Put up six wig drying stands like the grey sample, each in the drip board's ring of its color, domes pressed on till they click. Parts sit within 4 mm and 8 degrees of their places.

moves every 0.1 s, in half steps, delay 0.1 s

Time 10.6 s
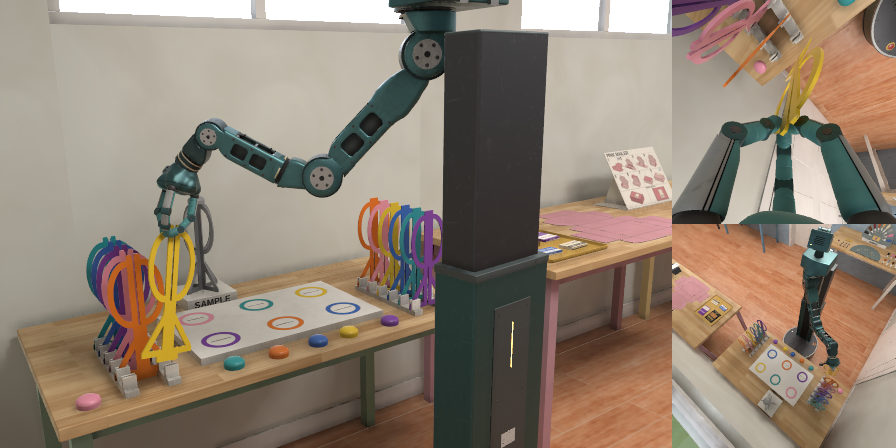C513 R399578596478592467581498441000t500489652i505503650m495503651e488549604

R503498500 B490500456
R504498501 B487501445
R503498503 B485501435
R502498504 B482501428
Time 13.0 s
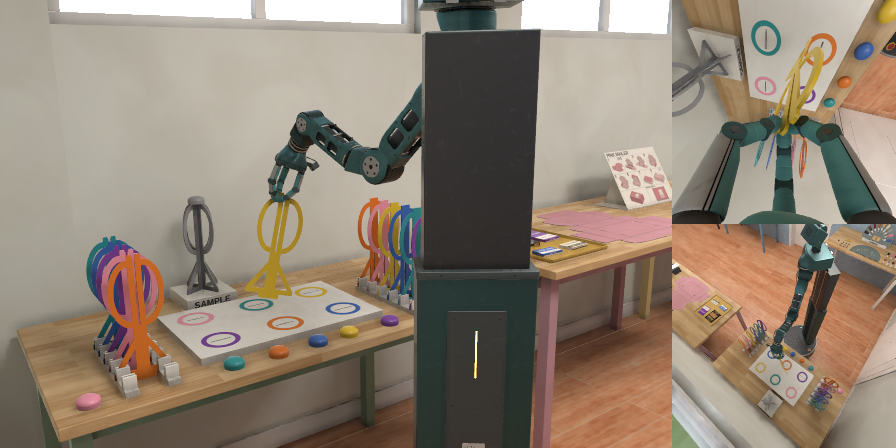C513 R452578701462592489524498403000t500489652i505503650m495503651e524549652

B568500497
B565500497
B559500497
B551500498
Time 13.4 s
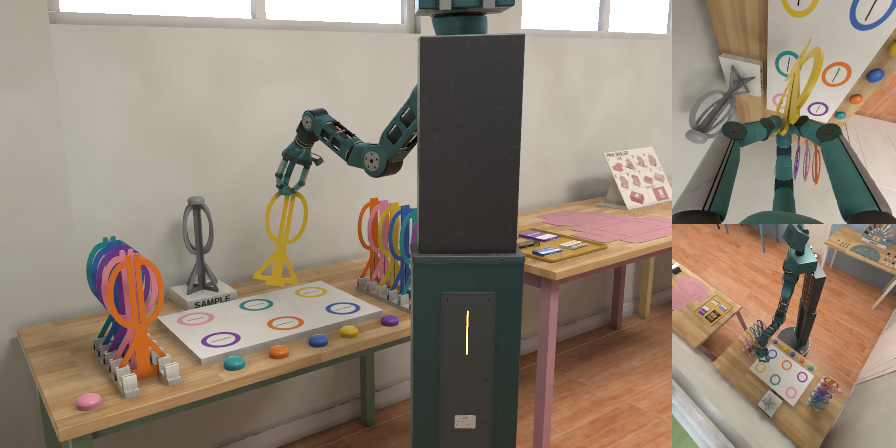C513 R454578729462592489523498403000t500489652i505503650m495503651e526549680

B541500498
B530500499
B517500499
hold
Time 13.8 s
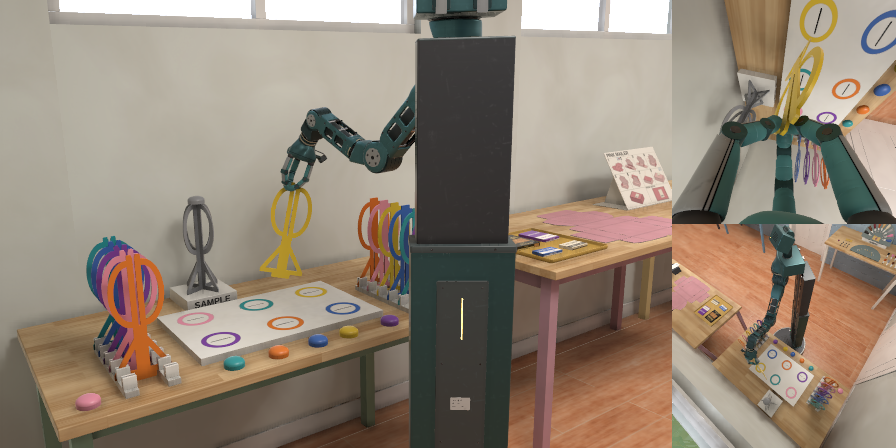C513 R455578746462592489523498403000t500489652i505503650m495503651e527549693

hold
hold
hold
hold
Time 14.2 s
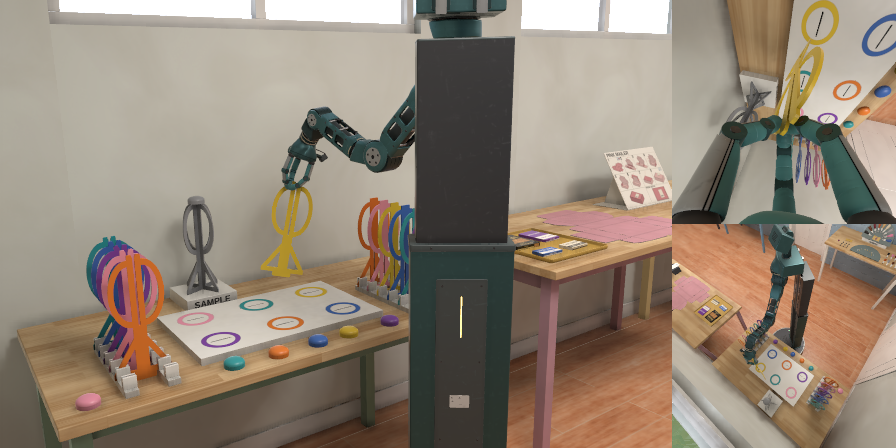C513 R456578745462592490522498403000t500489652i505503650m495503651e527549693

hold
hold
hold
hold
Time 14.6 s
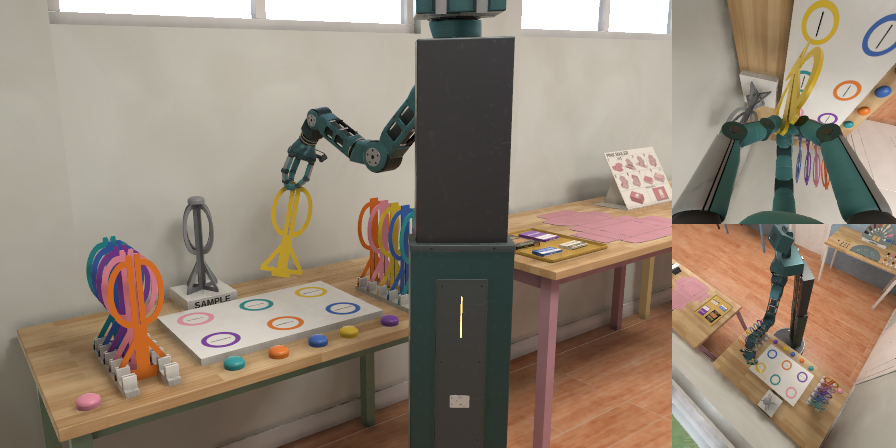C513 R456578746462592489522498403000t500489652i505503650m495503651e527549693

R512508497502490500500
R524522496502480500500
R541536494504468496500
R547540492507462491500
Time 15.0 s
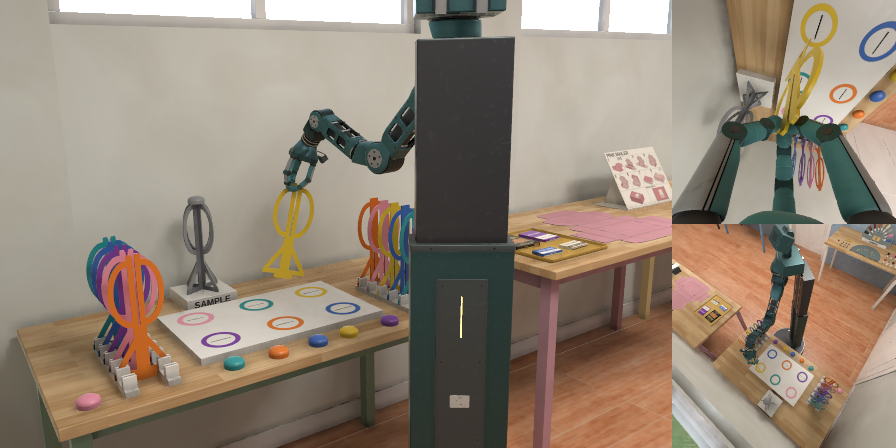C513 R459581745463592487531499405000t500489652i505503650m495503651e531552692

R545538492509464487500
R533532491509470485500
R519526492507480485500
R509522493505488488500
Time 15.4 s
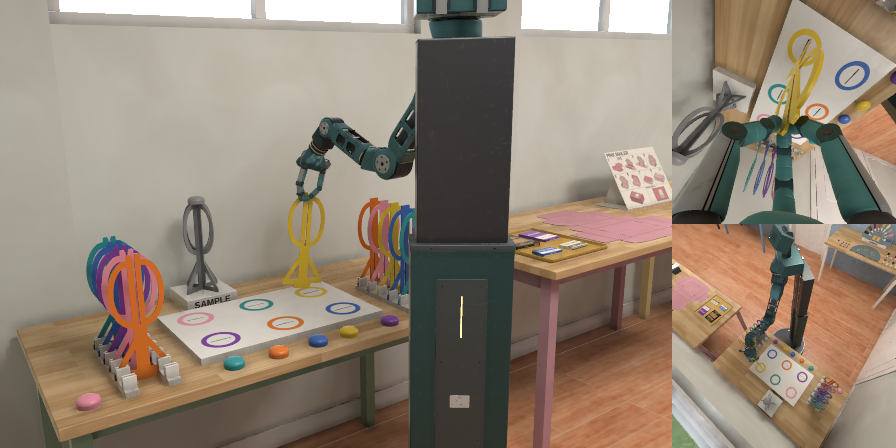C513 R467588743476596486553501415000t500489652i505503650m495503651e534554691

R502512496
hold
R500498500500500500500
hold
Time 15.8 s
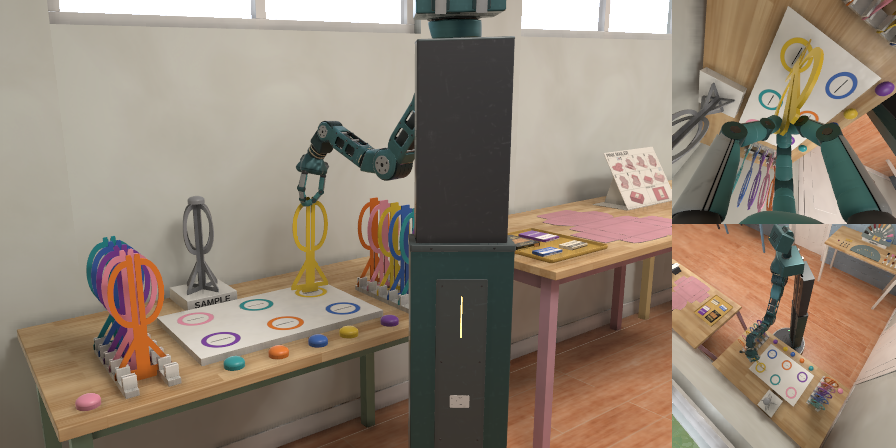C513 R468591742480597486556500417000t500489652i505503650m495503651e534554691

R500500500502500498500
R498500496509500489500
R497500492518498480500
R497498490522498474500
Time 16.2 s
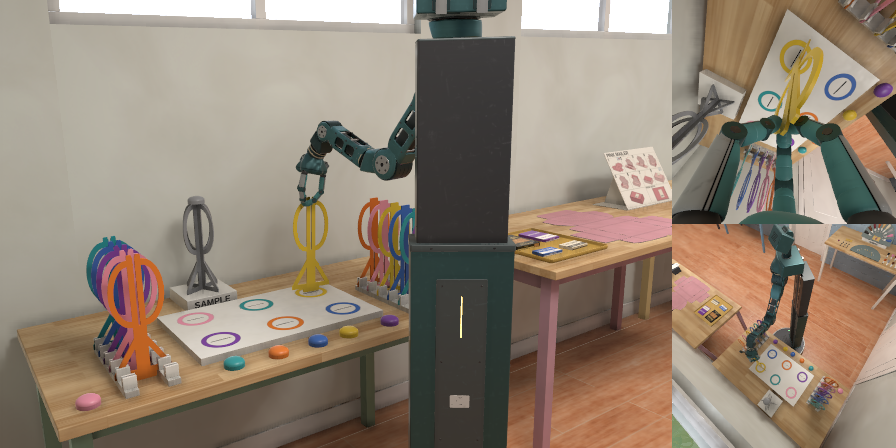C513 R468591742485598490556500417000t500489652i505503650m495503651e531554689

R497500490522498474500
R495510490516500483500
R491518489
R489518491
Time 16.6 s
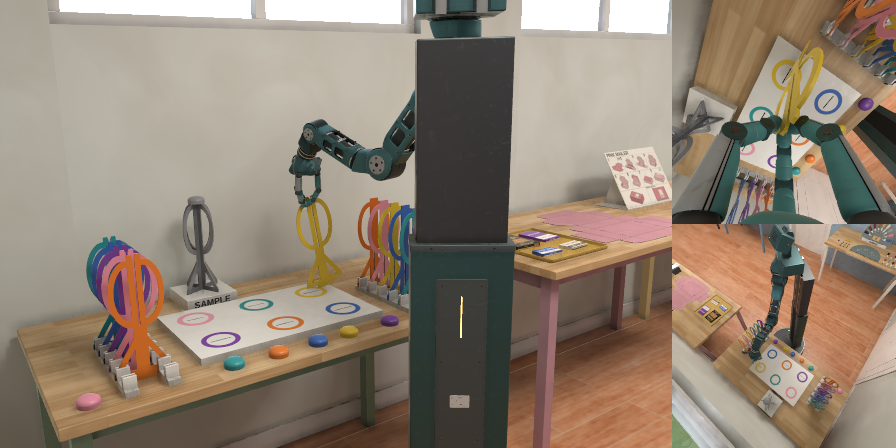C513 R467592740499600503557503418000t500489652i505503650m495503651e528554685

R483510490
R479506488
R473504488
R469502487
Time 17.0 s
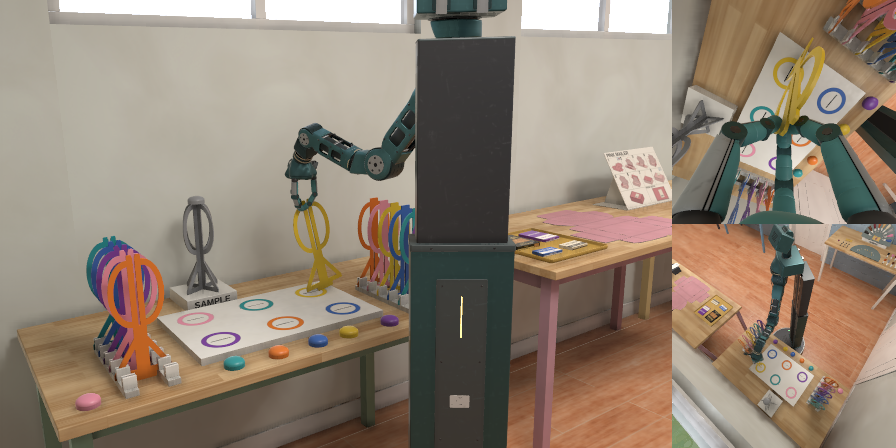C513 R464594738499600503557503418000t500489652i505503649m495503651e526553685

R467500487
R469502487
R469500487
R469500487
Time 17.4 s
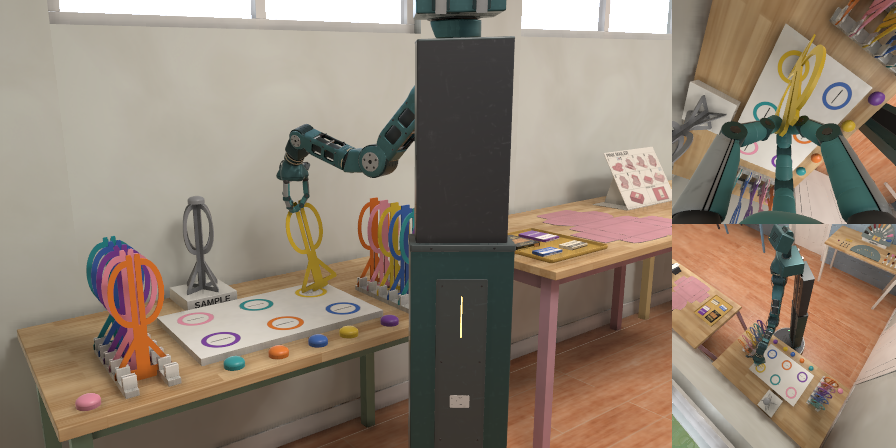C513 R457594736499600503557503418000t500489652i505503650m495503651e522550684

R477498490500500502500
R515496511493500509500
R555496531486500521500
R575498539486500523500
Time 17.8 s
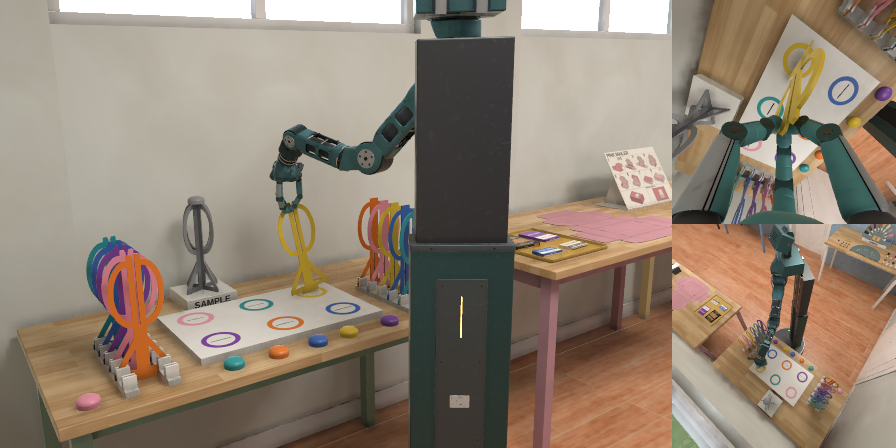C513 R456594736495600500557503418000t500489652i505503650m495503651e525552686

R565500534488498521500
R534506525491498511500
R507510517492500501500
R489512513494500495500
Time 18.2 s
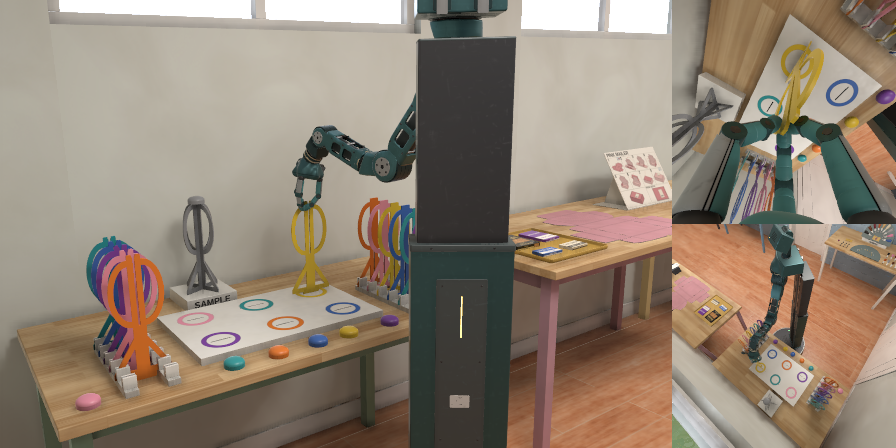C513 R466595742483598492557503418000t500489652i505503650m495503651e532554689

R487510513494500495500
R493506509
hold
hold
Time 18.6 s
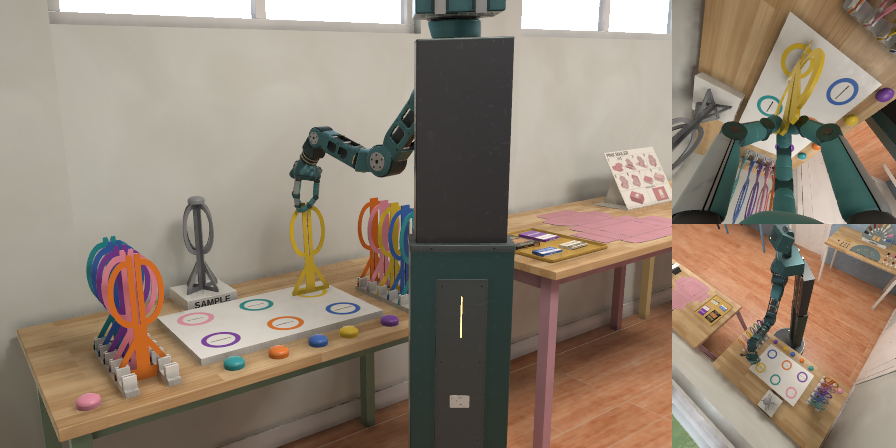C513 R464596744486598489557499418000t500489652i505503650m495503651e530552691

hold
R500504502t500521487i478488483m522487482
R498502504t500507496i492495495m508495495
Rt500499500i501500500m499500500
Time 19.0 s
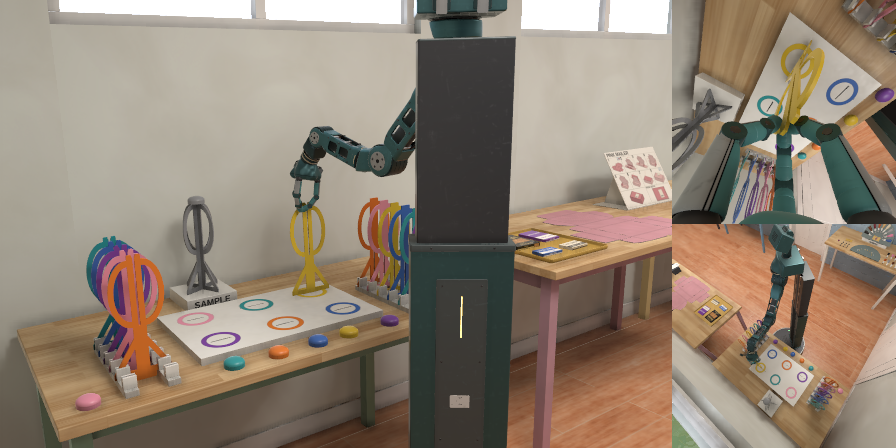C513 R464596744485598489557499418000t500488652i505503650m495503651e530551692

Rt500499500
Rt500499500i501501500m499501500
Rt500499499i502501499m499501499
Rt500495499i505503500m494503499
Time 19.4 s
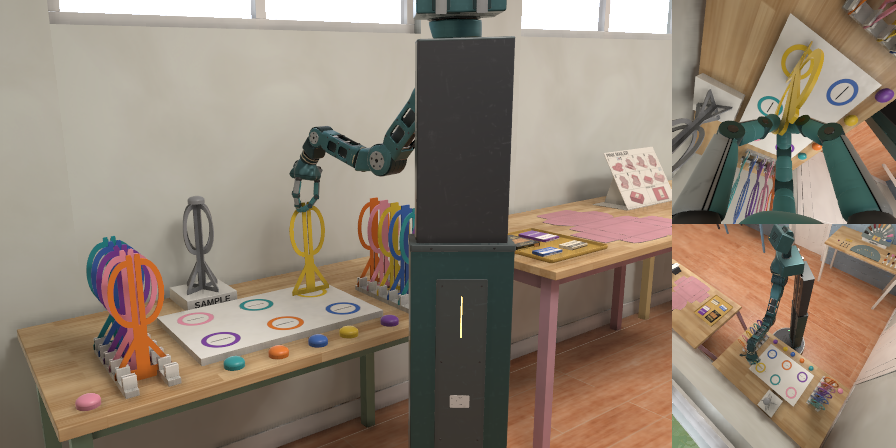C513 R464596744486598489557499418005t500485653i507504650m492505652e529551692

Rt500492499i511506501m491505500
Rt500494500i510506502m492505501
Rt500498500i506504502
R500498500m497501501
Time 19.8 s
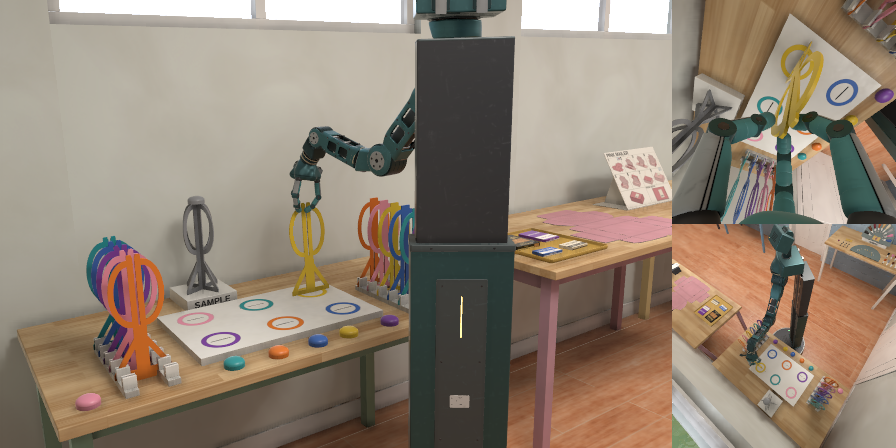C513 R464596744486598489557499418023t500478652i517510651m484509651e530551692

R504480502
R506458505
R513444515500506500500
R522444524498512500500
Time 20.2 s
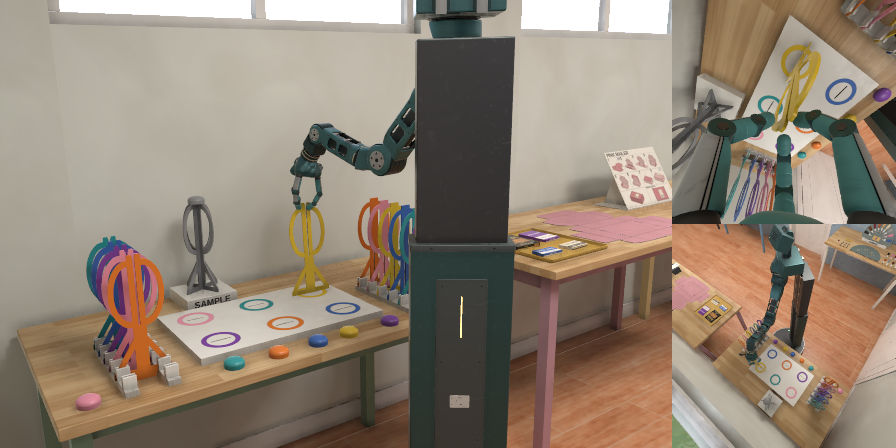C513 R465591745486598489557499418025t500479652i518510652m482510652e529550693

R529456531498516500500
R529472531498516500500
R520486520500512500500
R507494509
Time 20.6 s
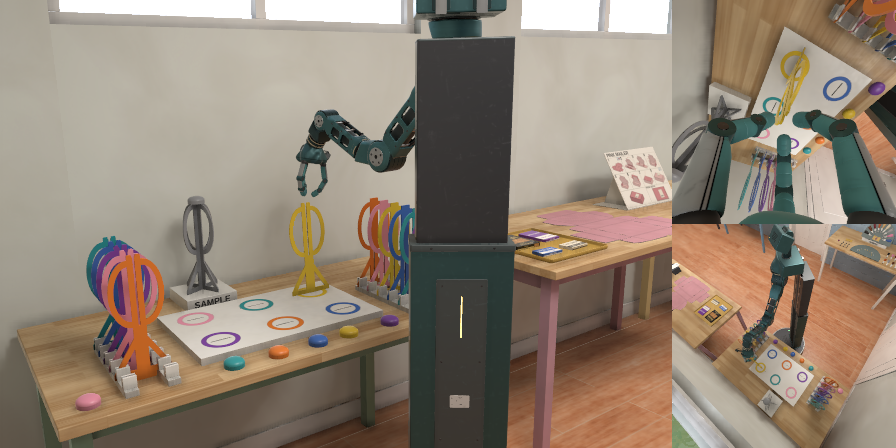C513 R470583751484598490548498412025t500479652i518510652m482510652e530549696

hold
hold
hold
hold
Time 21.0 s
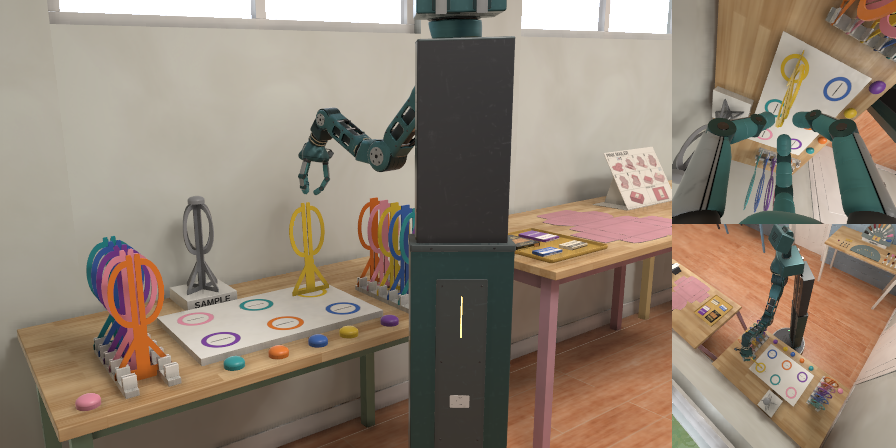C513 R471582751484598490547499412025t500479652i518510652m482510652e530549696

R502500500 B496500505
B488500515
B477499530
R497496492 B467499544
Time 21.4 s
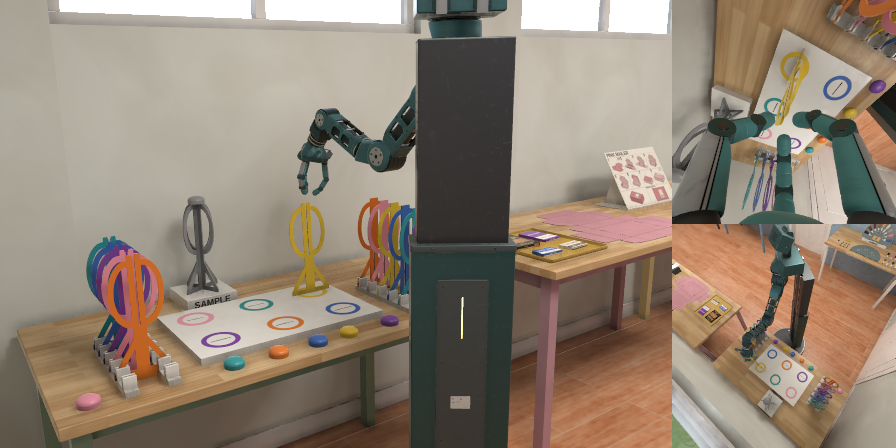C513 R468583747484598489549498413025t500479652i518510652m482510652e527549690

R496496487 B458498555
R496496489 B451497564
R500498492 B445496572
B441496576
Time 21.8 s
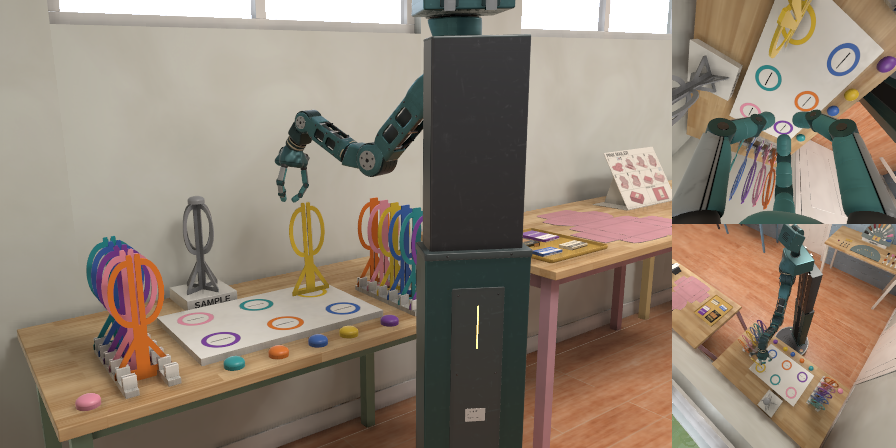C513 R450582710487598487563498422025t500479652i518510652m482510652e518549663

B438496578
R503498499 B438495579
B440496578
B444496572
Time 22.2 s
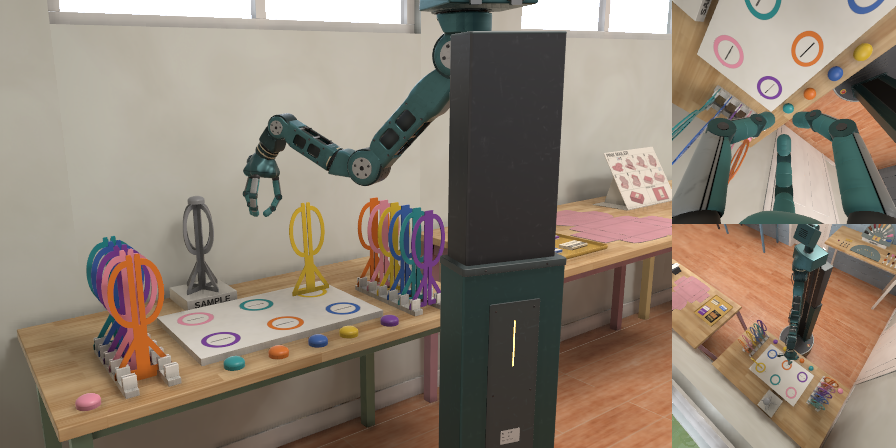C513 R438582656490598485579499438025t500479652i518510652m482510652e515549626

B448497565
B455497558
R501500508 B464498546
B474499533
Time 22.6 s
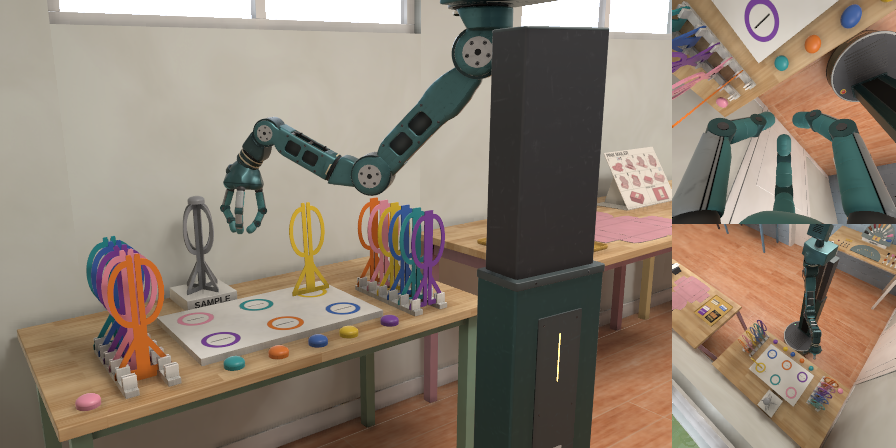C513 R437582611493598483589499454025t500479652i518510652m482510652e517549598

B484499519
R498502509 B495499510
R499502510 B506499510
B518500521
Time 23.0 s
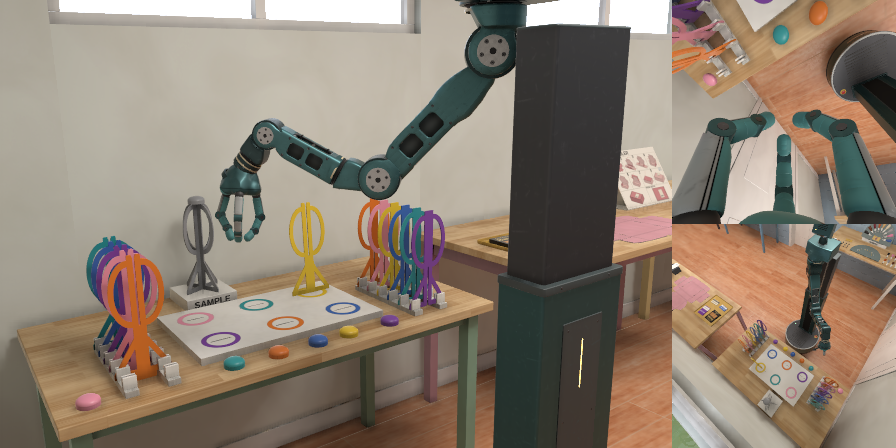C513 R438582599493598483591499458025t500479652i518510652m482510652e518549593

R496504504 B530500537
R494504500 B541501551
B550502562
R494502500 B557504573
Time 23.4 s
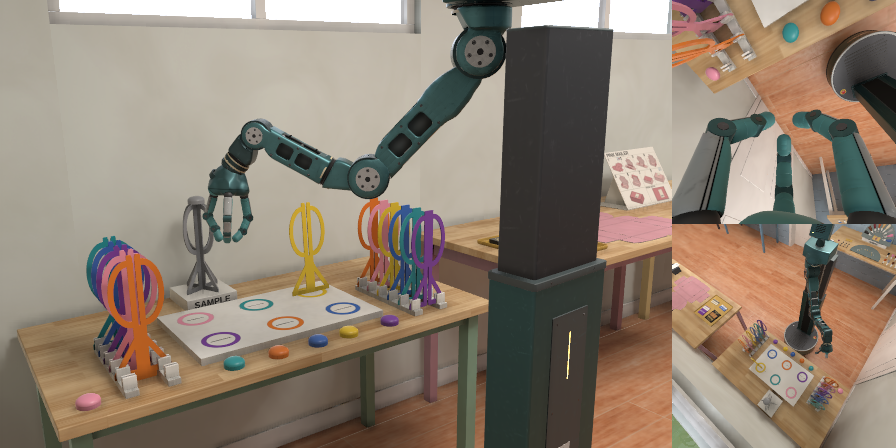C513 R428582595495598482595499468025t500479652i518510652m482510652e506549596

B563504578
B566505580
R499502498 B567505581
B566505581
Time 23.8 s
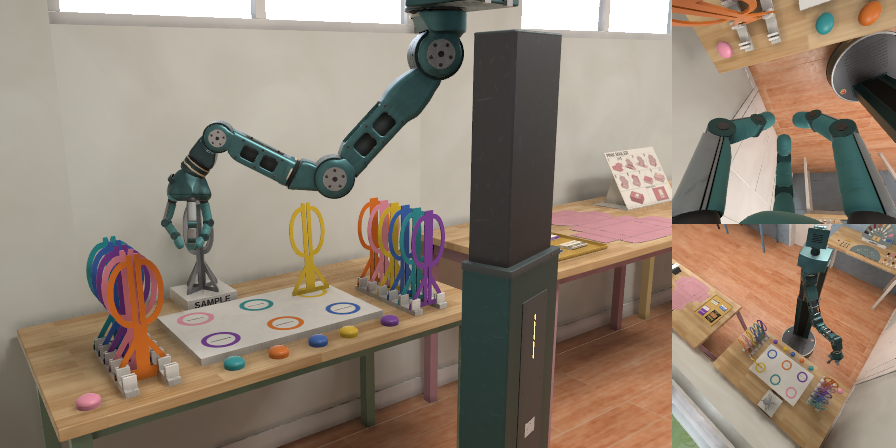C513 R408582580499598481599499489025t500479652i518510652m482510652e484549598

B564505576
B558504570
B550504560
R502498499 B541503549
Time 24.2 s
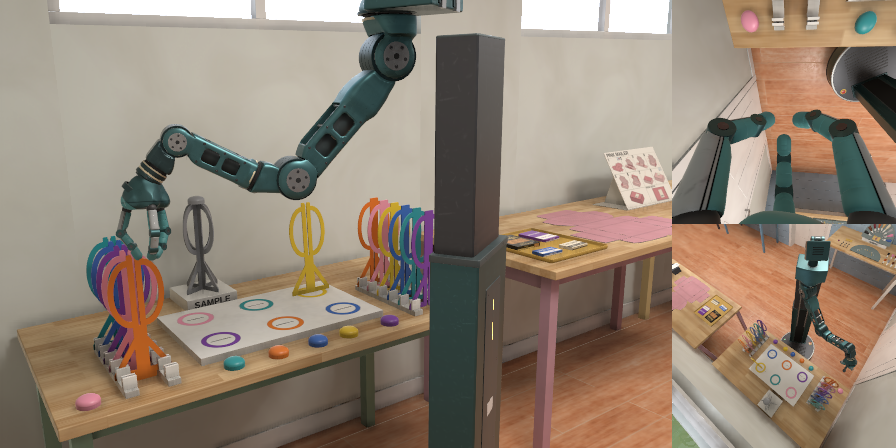C513 R393583562503598482600498510025t500479652i518510652m482510652e465549596

B531502535
R504496501 B519501520
hold
R505496503
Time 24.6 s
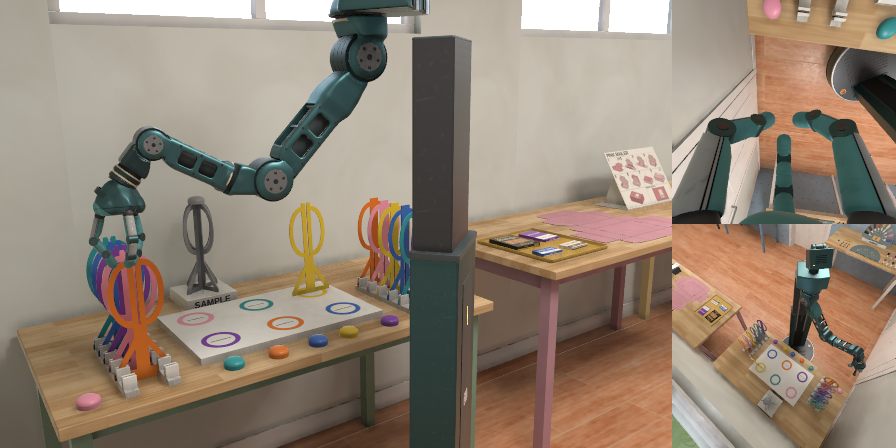C513 R387583554505598482598498519025t500479652i518510652m482510652e457549595

hold
hold
hold
hold
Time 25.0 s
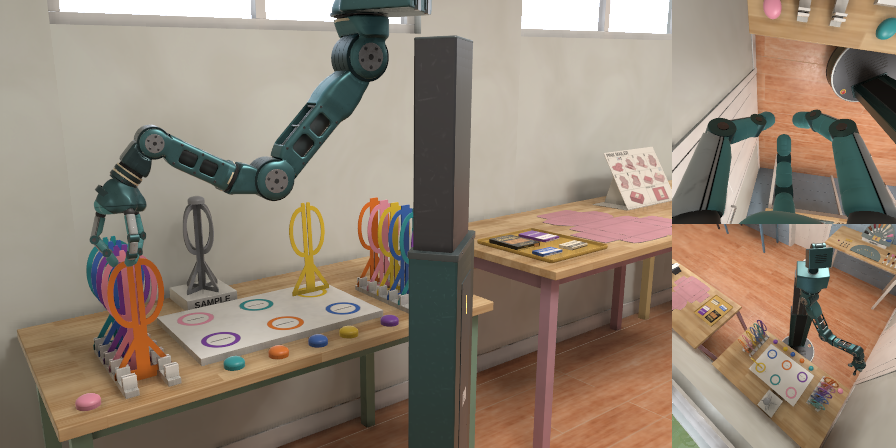C513 R388582554505598482598499519025t500479652i518510652m482510652e458549595

R484500522500510500500
R473498548500522498500
R457496578500534498500
R447498599500542498500
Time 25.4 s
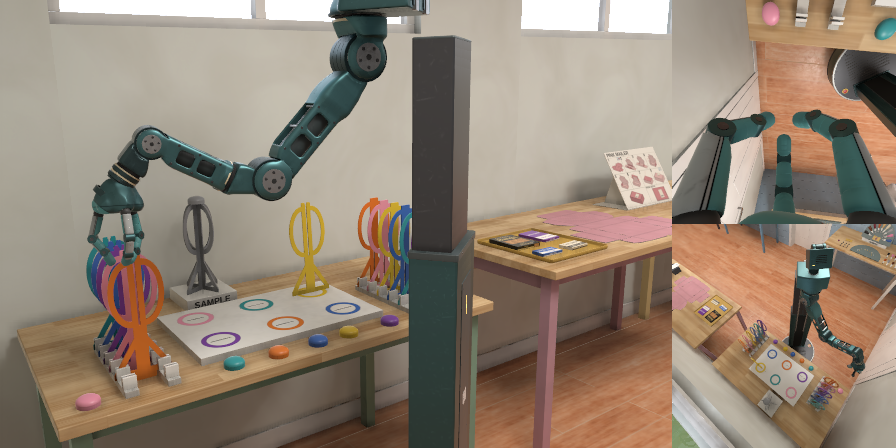C513 R384582560504598481600498509025t500479652i518510652m482510652e455548598

R440498613500548498500
R437498617498550500500
R439498619498550502500
R441498619498550502500
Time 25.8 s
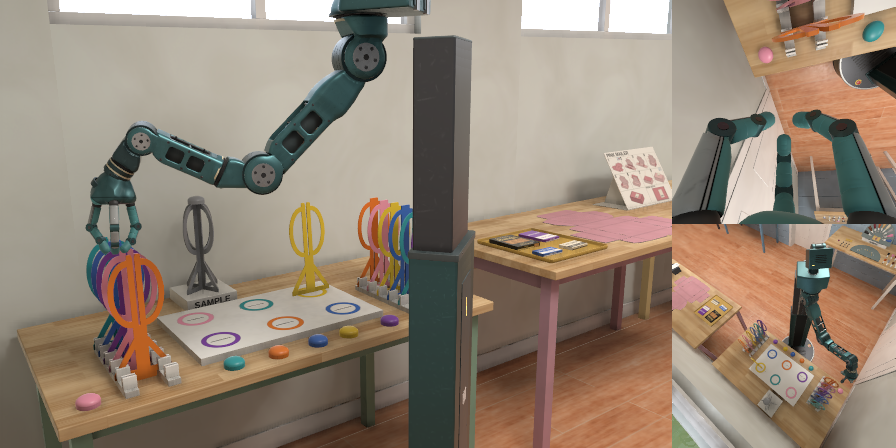C513 R371582583498598480597497475025t500479652i518510652m482510652e450546606

R443496618498550502500
R445498620499552504500
R448504621499552506500
R451510620499550506500
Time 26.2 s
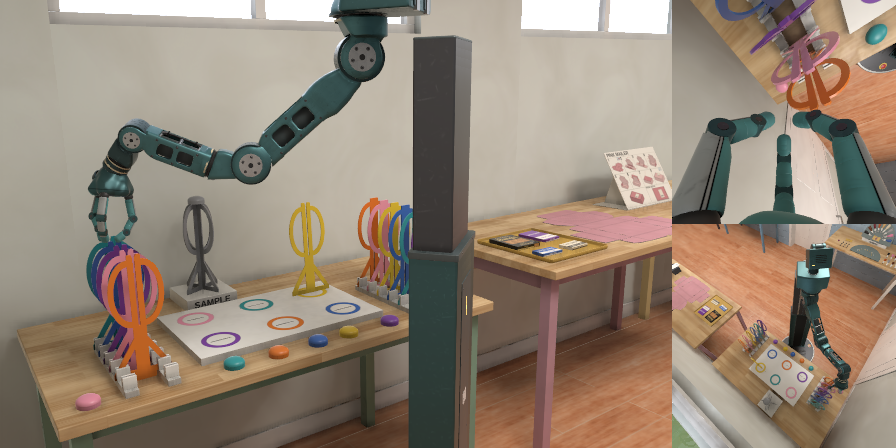C513 R359581608489597480582498442025t500479652i518510652m482510652e443540615

R461516608499546506500
R470520592497540507500
R479522564499528506500
R487522537501518504500
